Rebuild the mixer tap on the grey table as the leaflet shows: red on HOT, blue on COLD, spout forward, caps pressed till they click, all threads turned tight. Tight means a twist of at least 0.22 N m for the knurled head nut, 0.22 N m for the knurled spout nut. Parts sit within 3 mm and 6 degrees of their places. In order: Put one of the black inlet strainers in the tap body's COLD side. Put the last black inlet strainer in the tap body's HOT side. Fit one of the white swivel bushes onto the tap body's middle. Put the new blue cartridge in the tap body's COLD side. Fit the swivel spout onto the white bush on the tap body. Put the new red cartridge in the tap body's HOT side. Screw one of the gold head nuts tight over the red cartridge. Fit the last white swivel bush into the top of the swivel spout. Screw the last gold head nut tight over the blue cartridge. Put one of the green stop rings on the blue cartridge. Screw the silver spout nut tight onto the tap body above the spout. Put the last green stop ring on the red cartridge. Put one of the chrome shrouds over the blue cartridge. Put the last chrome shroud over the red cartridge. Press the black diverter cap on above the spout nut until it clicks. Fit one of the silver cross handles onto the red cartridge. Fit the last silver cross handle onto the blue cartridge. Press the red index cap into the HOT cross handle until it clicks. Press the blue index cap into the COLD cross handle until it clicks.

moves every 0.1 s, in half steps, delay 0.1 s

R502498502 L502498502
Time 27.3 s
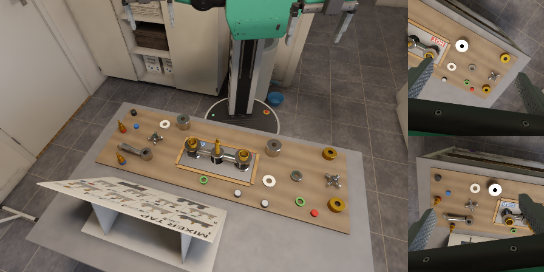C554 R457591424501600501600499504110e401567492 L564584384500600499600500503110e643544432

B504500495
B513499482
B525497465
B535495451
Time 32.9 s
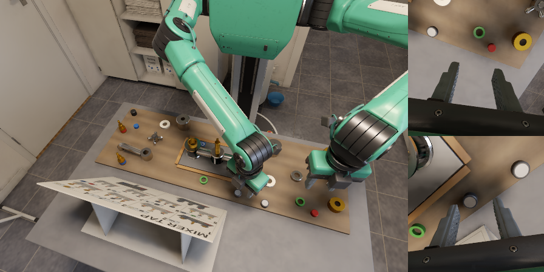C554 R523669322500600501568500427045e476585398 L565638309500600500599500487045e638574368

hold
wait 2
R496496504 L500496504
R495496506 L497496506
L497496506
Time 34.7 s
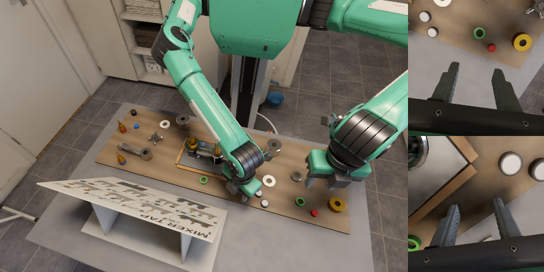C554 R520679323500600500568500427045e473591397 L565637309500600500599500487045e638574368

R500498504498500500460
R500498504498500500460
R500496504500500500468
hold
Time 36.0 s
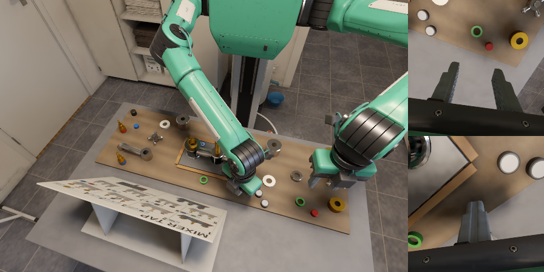C554 R520674323500600500568500427000e472588398 L569635308500600500599500489045e640574369

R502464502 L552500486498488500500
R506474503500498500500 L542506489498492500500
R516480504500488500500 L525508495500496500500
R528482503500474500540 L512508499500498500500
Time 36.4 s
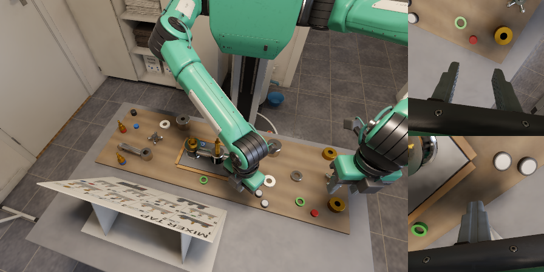C554 R522668323500600500571500429000e473585398 L578637305500600500600500496045e646576371

R536488502500454500540
R542494503500438500540
R540500503500436500519
R536504502500442500500
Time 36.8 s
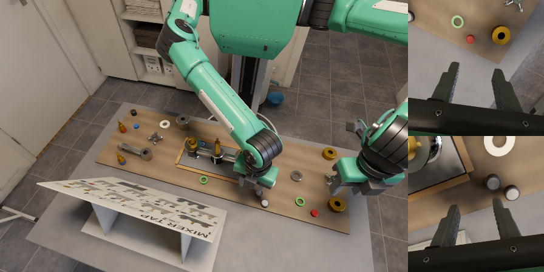C554 R531667323500600500594500465045e479587397 L579637305500600500600500496045e646576371

R530508501500458500500
R528510503500472500500
R520508502500486500500
R512506503
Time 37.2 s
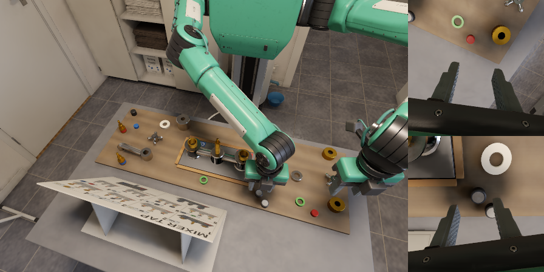C554 R537669322500600500599500488045e485591397 L579637305500600500600500496045e646576371

hold
hold
hold
R498508504
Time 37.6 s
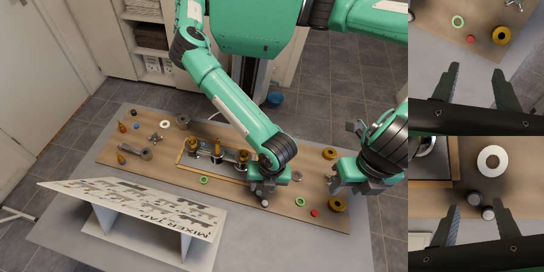C554 R538670322500600500599500488045e485591397 L579637305500600500600500496045e646576371

R496520504 L500498502
R494526503
R494526501
R496524502
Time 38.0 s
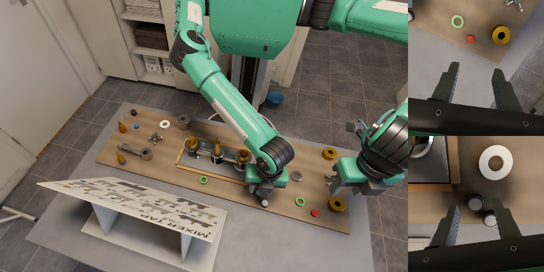C554 R537676322500600500599500487045e485595396 L579637305500600500600500496045e646576371

R500518504
R500510504
R500504504
hold
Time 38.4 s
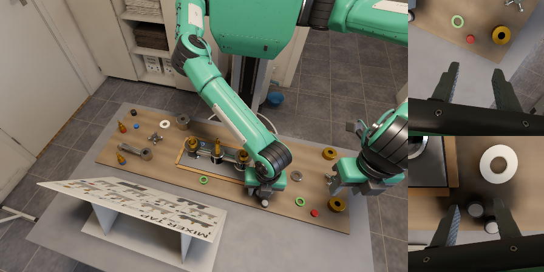C554 R537679322500600500599500487045e486597396 L579637305500600500600500496045e646576371

R498498504498498500460
R498498504500498500460
R498498504500500500466
hold
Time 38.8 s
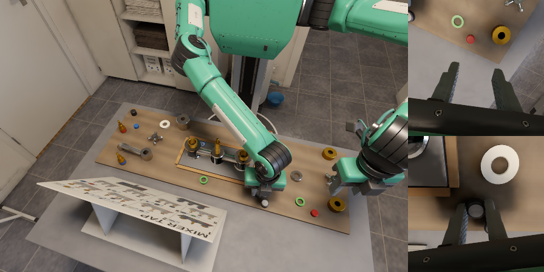C554 R537679322500600500599500488023e485597396 L579637305500600500600500496045e646576371

hold
hold
R498488504
R497476506
R491456509
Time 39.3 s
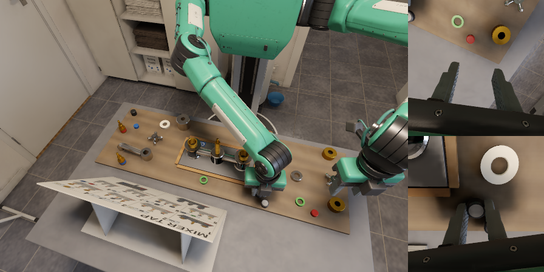C554 R537677322500600500599500488023e485595396 L579638305500600500600500496045e646576371

R480438516e475454503
R467426526500502500500
R454422537
R443426544500504498500
